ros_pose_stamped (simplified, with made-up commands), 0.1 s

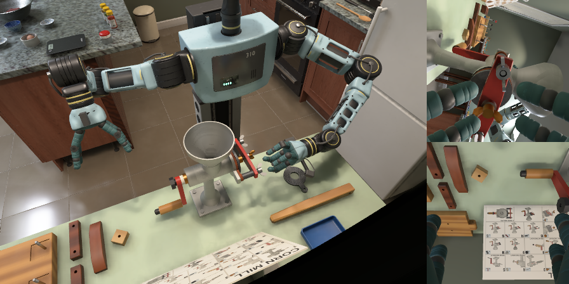R 300 -490 292, 50 0 -87, 0 100 0, 112, tips 19 -66 131, 19 66 131, -19 66 131, -19 -66 131. L 429 -62 169, -2 -100 0, 29 0 96, 31, tips 19 23 109, 19 -24 109, -19 -24 109, -19 25 109. Base. Camera 828 -359 832, -62 21 -76, 38 92 -5
right_pose: {position: {x: 0.3000, y: -0.4896, z: 0.2921}, orientation: {x: -0.002, y: 0.966, z: -0.001, w: 0.258}}
right_gripper: {position: 0.1117}
right_thumb: {thumb_x: 0.0186, thumb_y: -0.0659, thumb_z: 0.1311}
right_index: {index_x: 0.0186, index_y: 0.0658, index_z: 0.1312}
right_middle: {middle_x: -0.0186, middle_y: 0.0658, middle_z: 0.1312}
right_ring: {ring_x: -0.0186, ring_y: -0.0658, ring_z: 0.1312}
left_pose: {position: {x: 0.4287, y: -0.0617, z: 0.1694}, orientation: {x: 0.700, y: 0.099, z: -0.111, w: 0.699}}
left_gripper: {position: 0.0314}
left_thumb: {thumb_x: 0.0188, thumb_y: 0.0232, thumb_z: 0.1092}
left_index: {index_x: 0.0186, index_y: -0.0244, index_z: 0.1095}
left_middle: {middle_x: -0.0186, middle_y: -0.0242, middle_z: 0.1092}
left_ring: {ring_x: -0.0186, ring_y: 0.0245, ring_z: 0.1094}
base: {forward: 0.0000, left: 0.0000, turn_left: 0.000}

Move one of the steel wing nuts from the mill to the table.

right_pose: {position: {x: 0.2999, y: -0.4895, z: 0.2922}, orientation: {x: -0.002, y: 0.966, z: -0.001, w: 0.258}}
right_thumb: {thumb_x: 0.0186, thumb_y: -0.0658, thumb_z: 0.1312}
right_index: {index_x: 0.0186, index_y: 0.0657, index_z: 0.1312}
right_middle: {middle_x: -0.0186, middle_y: 0.0657, middle_z: 0.1312}
right_ring: {ring_x: -0.0186, ring_y: -0.0657, ring_z: 0.1312}
left_pose: {position: {x: 0.4289, y: -0.0686, z: 0.1688}, orientation: {x: 0.706, y: 0.056, z: -0.068, w: 0.703}}
left_gripper: {position: 0.0258}
left_thumb: {thumb_x: 0.0188, thumb_y: 0.0202, thumb_z: 0.1081}
left_index: {index_x: 0.0186, index_y: -0.0194, index_z: 0.1075}
left_middle: {middle_x: -0.0186, middle_y: -0.0182, middle_z: 0.1072}
left_ring: {ring_x: -0.0186, ring_y: 0.0195, ring_z: 0.1074}
base: {forward: -0.0001, left: 0.0000, turn_left: 0.000}
